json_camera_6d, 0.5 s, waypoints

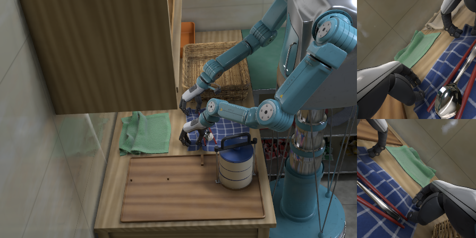R 60 -32 1951, 8 77 63, -99 14 -5, 24, tips 15 28 124, 21 66 125, 4 66 125. L 62 96 1794, 7 78 63, 98 5 -17, 20, tips 16 -33 122, 21 -66 125, 4 -70 125. Base. Camera 1221, -7 -77 -63
{"right": {"position": [0.060, -0.032, 1.951], "rotation": [0.125, 0.617, -0.777, -0.989, 0.137, -0.050], "gripper": 0.024, "thumb": [0.015, 0.028, 0.124], "index": [0.021, 0.066, 0.125], "middle": [0.004, 0.066, 0.125]}, "left": {"position": [0.062, 0.096, 1.794], "rotation": [0.161, -0.630, 0.760, 0.984, 0.046, -0.170], "gripper": 0.020, "thumb": [0.016, -0.033, 0.122], "index": [0.021, -0.066, 0.125], "middle": [0.004, -0.070, 0.125]}, "base": [0.000, 0.000, 0.000]}

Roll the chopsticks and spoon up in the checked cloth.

{"right": {"position": [0.062, -0.032, 1.953], "rotation": [0.124, 0.618, -0.776, -0.989, 0.139, -0.048], "gripper": 0.000, "thumb": [0.017, 0.042, 0.120], "index": [0.020, 0.057, 0.123], "middle": [0.004, 0.061, 0.124]}, "left": {"position": [0.066, 0.096, 1.793], "rotation": [0.161, -0.630, 0.760, 0.984, 0.045, -0.171], "gripper": 0.019, "thumb": [0.015, -0.028, 0.124], "index": [0.022, -0.065, 0.125], "middle": [0.004, -0.066, 0.125]}, "base": [0.000, 0.000, 0.000]}
